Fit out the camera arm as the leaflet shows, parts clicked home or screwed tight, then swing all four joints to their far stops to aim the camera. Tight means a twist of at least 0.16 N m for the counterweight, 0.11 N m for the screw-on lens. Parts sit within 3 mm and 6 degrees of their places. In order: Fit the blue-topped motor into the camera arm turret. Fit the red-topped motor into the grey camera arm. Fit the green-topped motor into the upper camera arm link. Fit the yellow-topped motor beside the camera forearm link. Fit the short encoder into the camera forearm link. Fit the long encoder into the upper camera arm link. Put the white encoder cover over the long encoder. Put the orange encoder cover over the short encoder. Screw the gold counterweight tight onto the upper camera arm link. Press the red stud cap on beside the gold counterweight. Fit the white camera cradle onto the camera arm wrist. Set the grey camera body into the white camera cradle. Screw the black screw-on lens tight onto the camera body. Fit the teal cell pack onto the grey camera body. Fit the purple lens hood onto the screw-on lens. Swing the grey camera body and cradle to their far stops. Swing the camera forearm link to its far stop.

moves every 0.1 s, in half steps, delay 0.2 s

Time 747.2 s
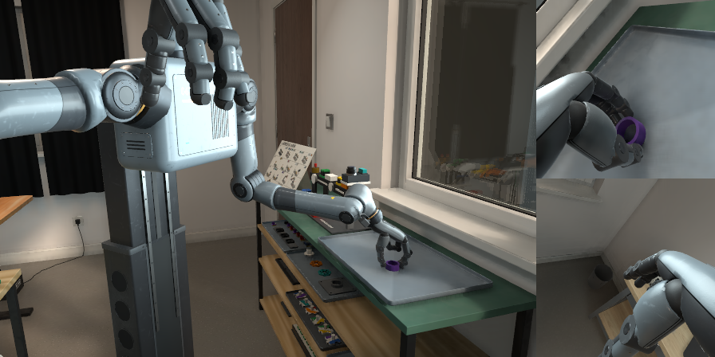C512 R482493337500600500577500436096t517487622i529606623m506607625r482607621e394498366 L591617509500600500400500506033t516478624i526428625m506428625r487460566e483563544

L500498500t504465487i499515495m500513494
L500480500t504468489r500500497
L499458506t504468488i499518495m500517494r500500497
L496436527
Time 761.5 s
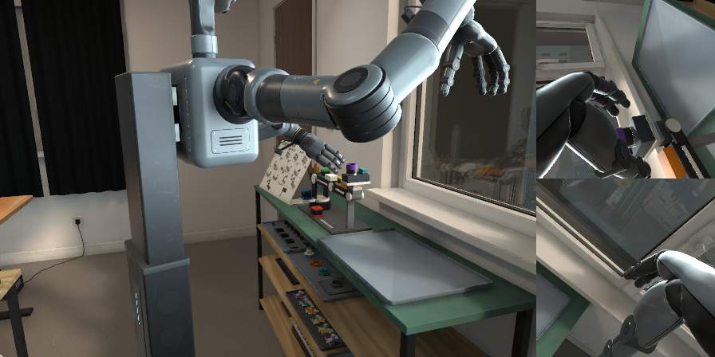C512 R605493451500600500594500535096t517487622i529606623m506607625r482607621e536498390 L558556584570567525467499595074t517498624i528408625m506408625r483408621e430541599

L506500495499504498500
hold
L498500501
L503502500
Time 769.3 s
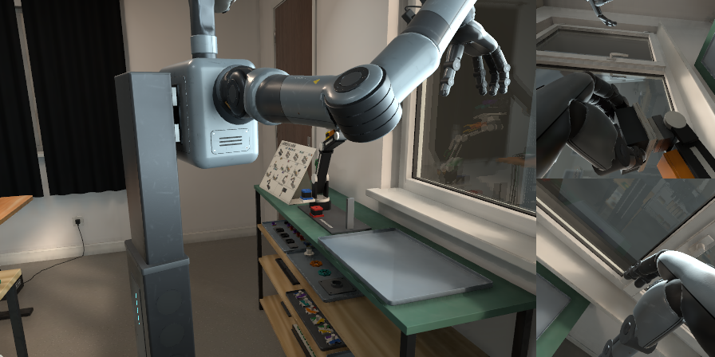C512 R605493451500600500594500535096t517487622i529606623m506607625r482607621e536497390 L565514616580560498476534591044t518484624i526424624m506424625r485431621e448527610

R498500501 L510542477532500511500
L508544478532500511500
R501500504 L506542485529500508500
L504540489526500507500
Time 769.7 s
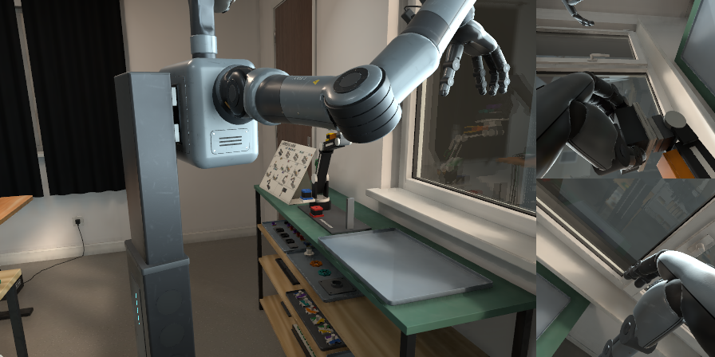C512 R605493451500600500594500535096t517487622i529606623m506607625r482607621e536498390 L566519611577563509475518595044t518484624i526424624m506423625r485431621e447527610

L504526492526498507500
L504516492527498509500
L504508489530500509500
L504506486532500508500
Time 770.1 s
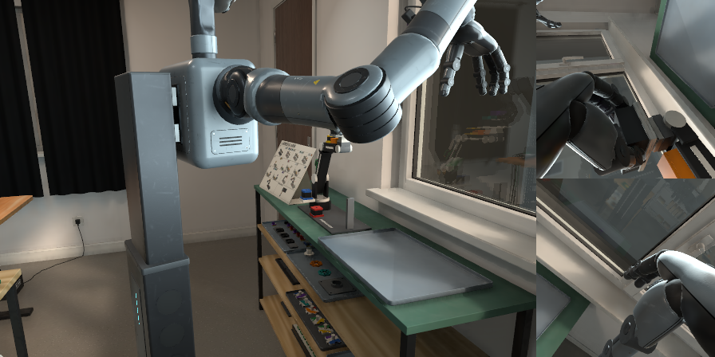C512 R605493451500600500594500535096t517487622i529606623m506607625r482607621e536498390 L567525608574564521474499597044t518484624i526423624m506423625r485431621e446526611

L505504483535498508500
L503504482535498508500
L505504483535500508500
L503506485535500508500
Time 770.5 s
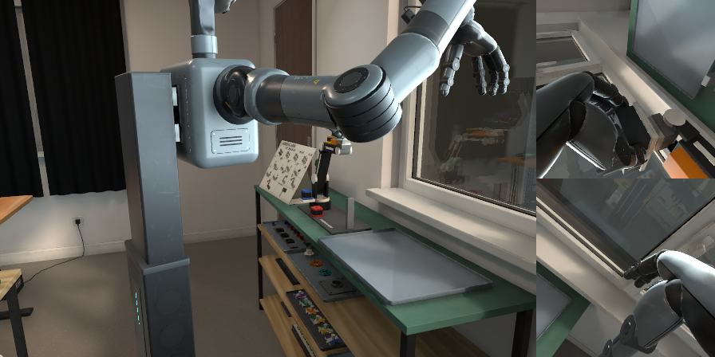C512 R605493452500600500594500535096t517487622i529606623m506607625r482607621e536498390 L568527604570563533475478594044t520484624i526424624m506424625r485431621e448523612

L503506485535498508500
L503508485535498508500t498465490
L503510485535498508500
L504510486535498508500
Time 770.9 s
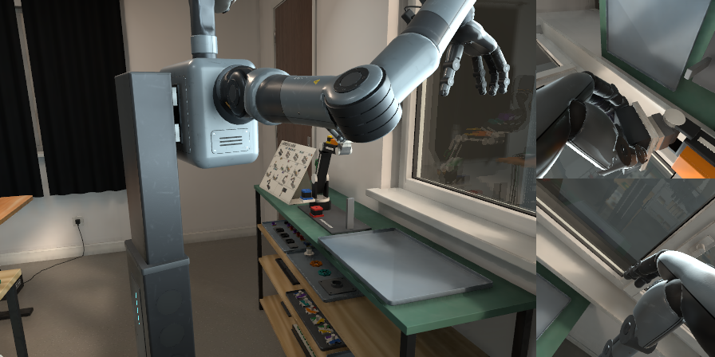C512 R605493451500600500594500535096t517487622i529606623m506607625r482607621e536498390 L569528601567558547477456587044t520484624i526423624m506424625r485431621e452519613

L503510488535500508500
L503512490535500508500
L503514490535498508500
L504514492535498508500
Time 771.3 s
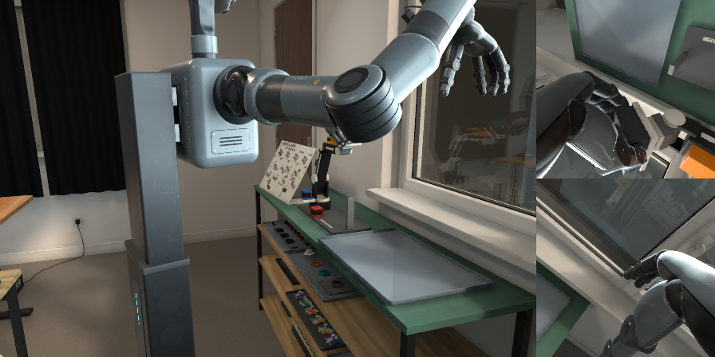C512 R605493451500600500594500535096t517487622i529606623m506607625r482607621e536498390 L570531597564550558480437575044t520484624i526423624m506424625r485431621e457518613

L502514493533500509500
L501514494532500508500
L502516496533500507500
L502516496535500508500
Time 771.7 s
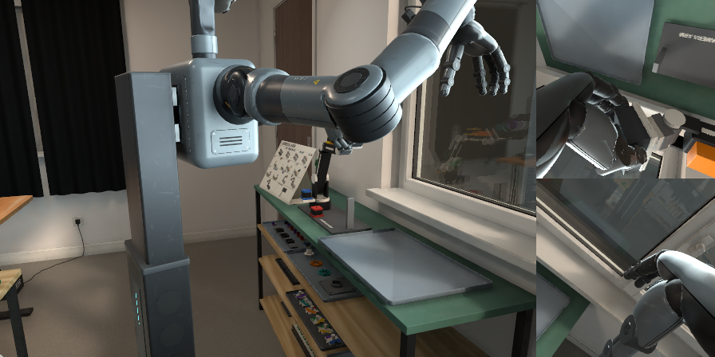C512 R605493451500600500594500535096t517487622i529606623m506607625r482607621e536498390 L571533594561541568484422560044t519484624i526423624m506424625r485431621e463516612

L502516499533498509500
L500518500532498508500t497466489
L500518503532500508500
L500516503532500508500
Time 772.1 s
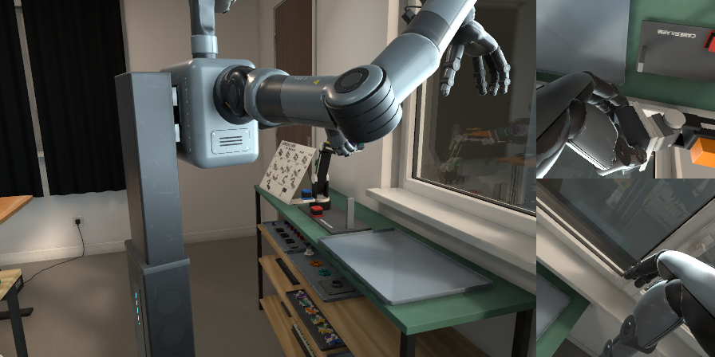C512 R605493451500600500594500535096t517487622i529606623m506607625r482607621e536498390 L571537592559529575489410543044t519484624i526423624m506424625r485431621e469516610

L501516504532500508500
L499516506532500508500
L499516506532500508500
L499516508532498508500
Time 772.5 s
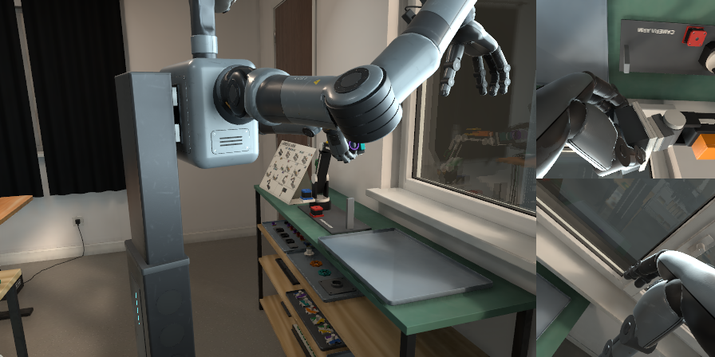C512 R605493451500600500594500535096t517487622i529606623m506607625r482607621e536498390 L572540591558517580494403525044t518483624i526423624m506423625r485431621e474516608

L499516508529500508500
L497514510529500508500
L499514511529500508500
L499514511529498508500
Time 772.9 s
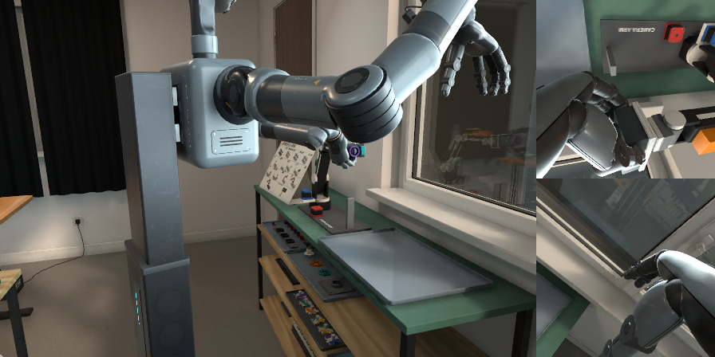C512 R605493451500600500594500535096t517487622i529606623m506607625r482607621e536498390 L572544590558505581499400507044t518483623i526423624m506423625r485431621e478517605

L499512511528498506500
L498510514523500507500
L497502512
L497496512
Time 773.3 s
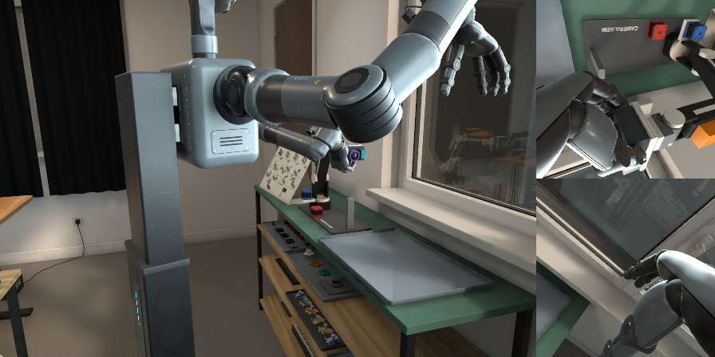C512 R605493451500600500594500535096t517487622i529606623m506607625r482607621e536498390 L572546590557494582502400491044t519485624i526424624m506425624r485431621e481517603

L497494512
L497494512508498501500
hold
hold
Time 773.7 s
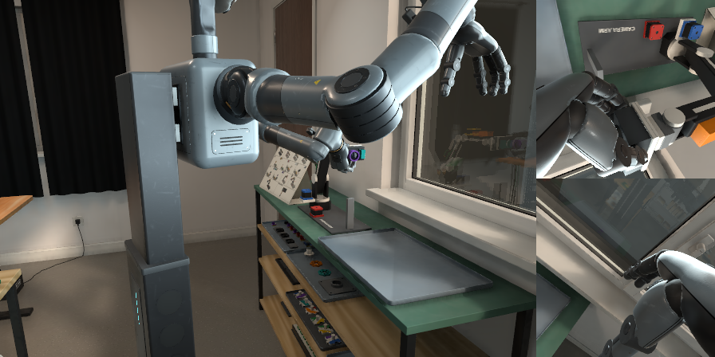C512 R605493451500600500594500535096t517487622i529606623m506607625r482607621e536498390 L572546590558494581503401490044t520485624i526424624m506425624r485431621e482517602

L497498510495500497500t497481497i499511499m500505499
L498500507482500494500t500501500i500501500m500501500
L499500506486500496500i500499500m500499500r500499500
Lt502501500i500498500r500498500
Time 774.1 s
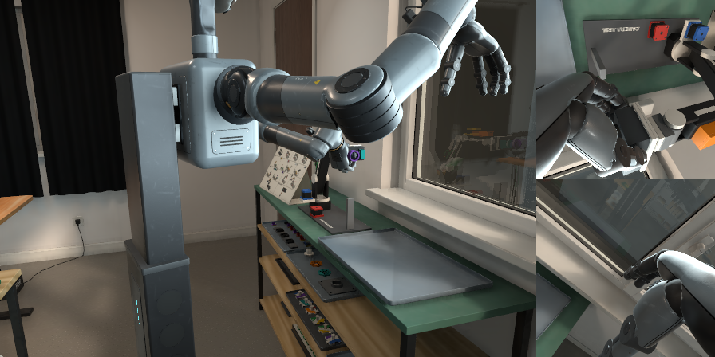C512 R605493451500600500594500535096t517487622i529606623m506607625r482607621e536498390 L572546590557498582501400496045t518485624i526424624m506424625r485431621e481517603

Lt502501500i500497500m500499500r500497500
L498502501t501502500i500496500m500498500r500496500
L488502489t500508499i501490500m500491499r499488500
R497498500 L476500470t499512499i501485500m500486499r499486501
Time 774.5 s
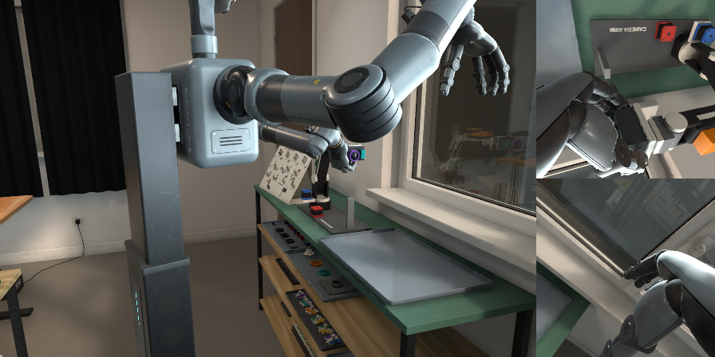C512 R605493452500600500594500535096t517487622i529606623m506607625r482607621e536498390 L572546590557500582500400500049t519488624i526422624m506423625r485429621e479518603

L466500451t498511500i501486501m500486500r499485500
L461500442t498506500i501493500r499487499
L466500448i500499500
L476498463
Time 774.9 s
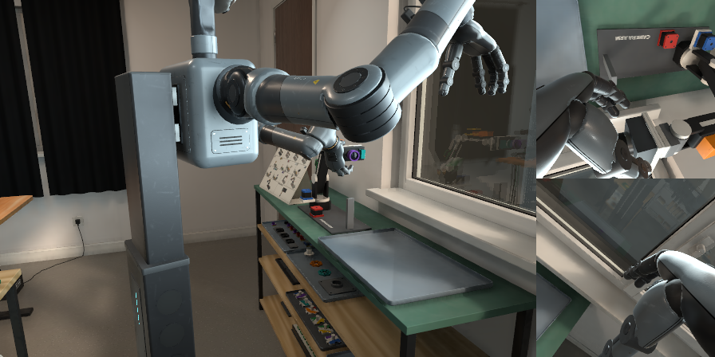C512 R605493452500600500594500535096t517487622i529606623m506607625r482607621e536498390 L567547583558500582500400500076t518500623i528406625m506409624r484414622e479519603

R501500502 L486500483i500501500r500498500
hold
L498500501
hold
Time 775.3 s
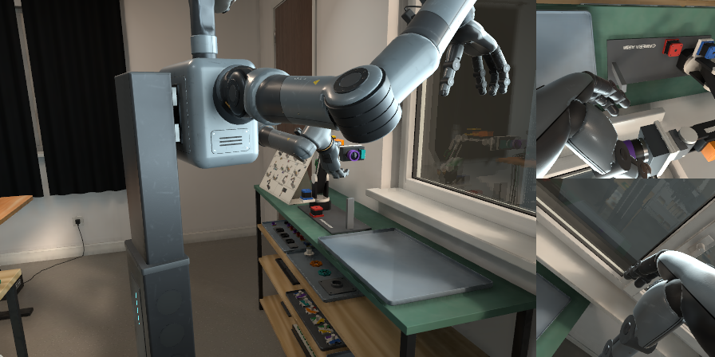C512 R605493451500600500594500535096t517487622i529606623m506607625r482607621e536498390 L562547576558500582500400500076t517500623i528407625m506407625r483407621e480522601

hold
hold
L496496495495500504500t500504500i500495500m500496500r500496500
L493492495488500507500t500509500i501490500m500490500r499490500
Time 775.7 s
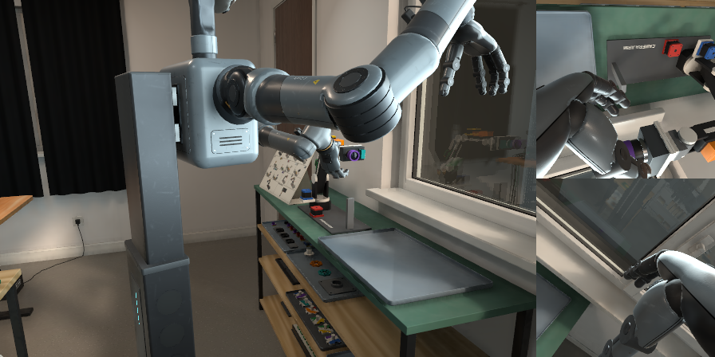C512 R605493451500600500594500535096t517487622i529606623m506607625r482607621e536498390 L562547576557500582500400500076t517500623i528407625m506407625r483407621e480522601

L496484501474498513500t500512499i501488499m500487500
L497478510464498519500
L498470514455498523500r500495500e490488513
L501468517448498528500e495464522
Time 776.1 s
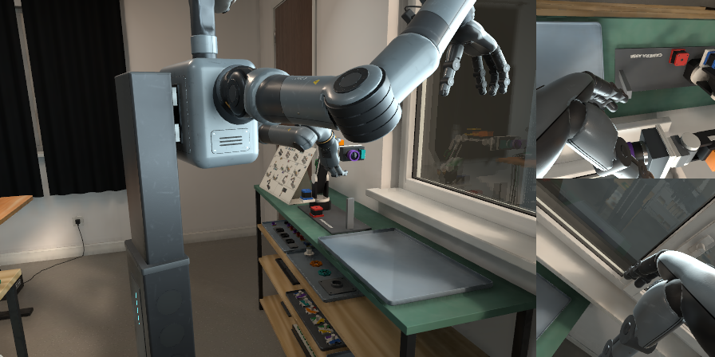C512 R605493451500600500594500535096t517487622i529606623m506607625r482607621e536498390 L561545576556515581507401513096t517510623i529396624m506396625r482397621e480522601

L502468519446498528500e495438532
L502468519446498525500r500499500e493430533
L501468520445498524500e492454522
L502468522443498525500e492462516
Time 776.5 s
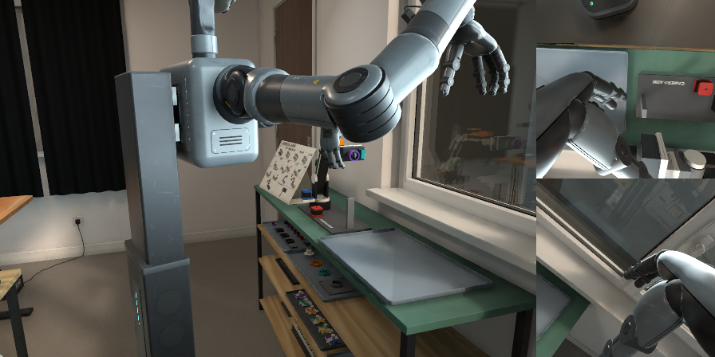C512 R605493451500600500594500535096t517487622i529606623m506607625r482607621e536498390 L561540579549554568525416549096t517512622i529394624m506393625r482393621e478515606

L503472523443498525500e497462512
L504472525443496522500
L504474527444488519500
L505478532448478518500
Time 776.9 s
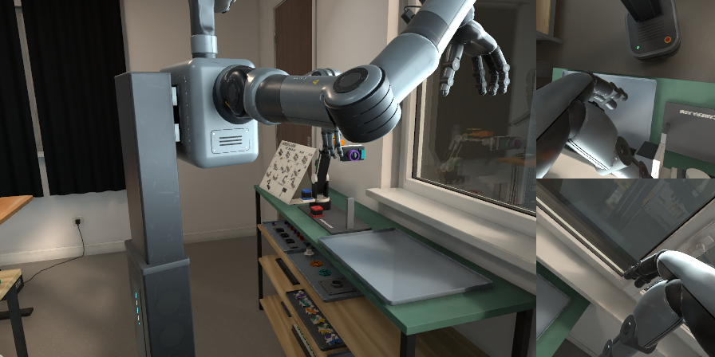C512 R605493451500600500594500535096t517487622i529606623m506607625r482607621e536498390 L561534582536585539537449578096t517513622i529394624m506393625r482393621e476505610

L506482539457466514500
L507486541466456509500
L507494541478448507500
L507498541488442507500
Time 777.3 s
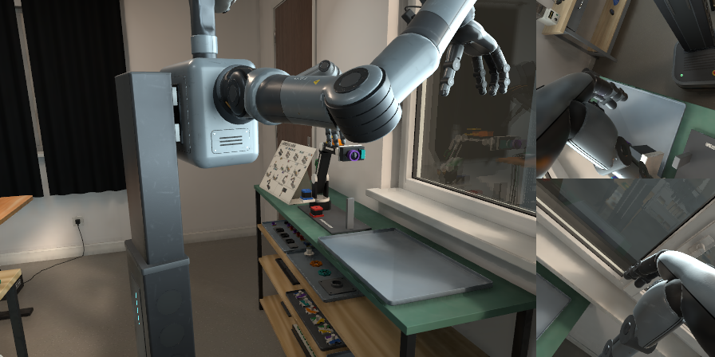C512 R605493451500600500594500535096t517487622i529606623m506607625r482607621e536498390 L561530588521597511524484596096t517513622i529394624m506393625r482393621e477505610

L508500542494440505500
L510500541497440505500
L510502541498440504500
L508500539497440502500
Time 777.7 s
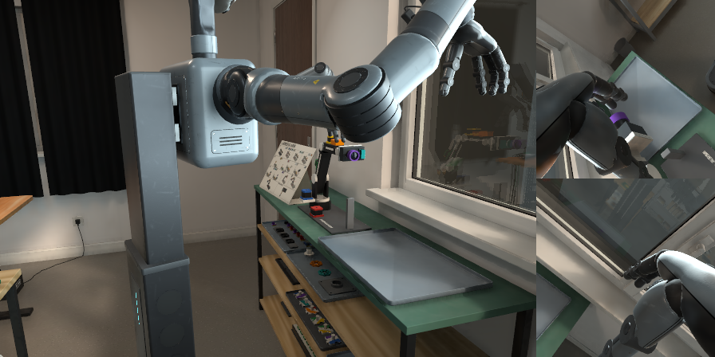C512 R605493451500600500594500535096t517487622i529606623m506607625r482607621e536498390 L563529597512599508482494598096t517513622i529394624m506393625r482393621e472506612

L507500541495438504500
L508500539494438502500
L510502541496440501500
L510502541496440501500
